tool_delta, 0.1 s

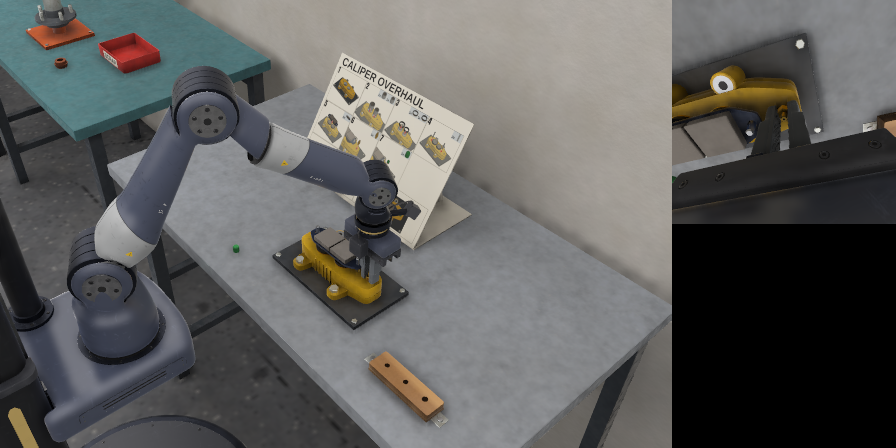R 69 974 1004, 0 100 1, 65 1 -76, 12. Base. Camera 1043, 0 64 76, 100 0 0

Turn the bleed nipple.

R500501500500500532515 B500500500
